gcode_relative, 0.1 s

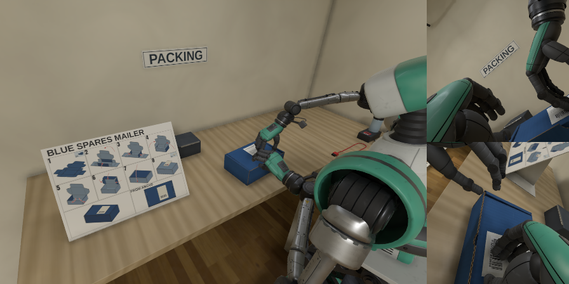R 489 -63 893, -2 -6 -100, 33 94 -6, 29, tips 15 24 124, 21 68 125, 4 68 125, -12 71 122, -27 72 109. L 438 55 927, 87 1 -49, -49 -1 -87, 21, tips 15 -29 124, 21 -65 125, 4 -64 125, -12 -65 121, -27 -67 109. Base. Camera -2 669 1456, 66 -55 -52, -63 -78 3

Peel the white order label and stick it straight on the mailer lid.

T1 G91 G1 X0.0 Y0.0 Z0.0 A0.0 B0.0 C0.0 S33.5
T1 M100 (middle) 0.0 1.0 1.0
T2 G91 G1 X0.0 Y0.0 Z0.0 A0.0 B0.0 C0.0 S21.2
